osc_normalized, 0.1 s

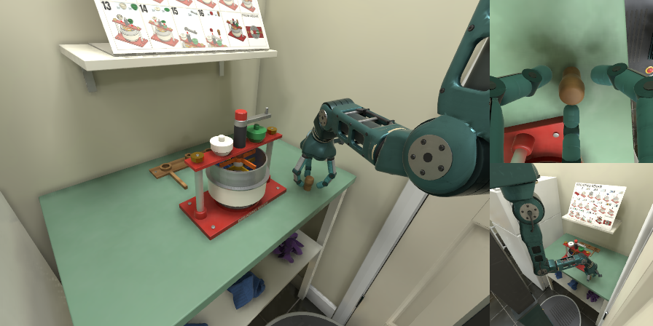R 344 -134 836, 0 0 -100, -80 60 0, 46, tips 0 -31 153, 27 16 153, -27 16 152. Base. Camera 1 360 1237, 68 -50 -53, -55 -83 6

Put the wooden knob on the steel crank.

[0.000, 0.000, 0.000, 0.000, 0.000, 0.000, 0.41, 0.000, 0.016, 0.000, -0.012, -0.006, 0.000, 0.008, -0.007, 0.003, 0.000, 0.000, 0.000]
